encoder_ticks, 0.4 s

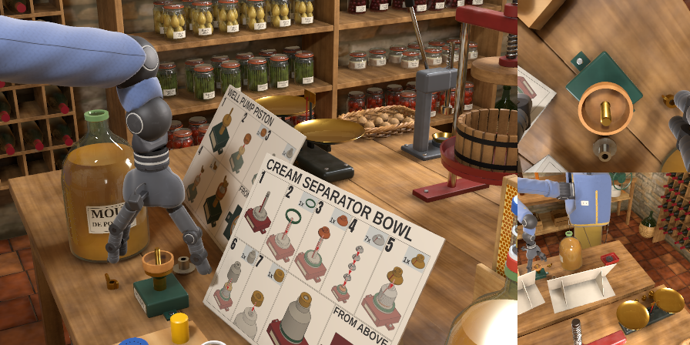R joints 130 53 -136 107 -72 18 -14, 716 -451 97, -1 1 -100, -87 49 1, 151, tips 0 -89 178, 15 85 180, -15 85 180. Torso joints 518. Base. Camera 699 -1612 729, 16 91 -38, 98 -18 -2
3528,2654,496,3262,1232,2257,1894,151,0,-89,178,15,85,180,-15,85,180,518,0,0,2048

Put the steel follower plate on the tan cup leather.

3531,2653,498,3261,1228,2261,1894,141,0,-79,177,15,78,178,-15,77,178,518,0,0,2048
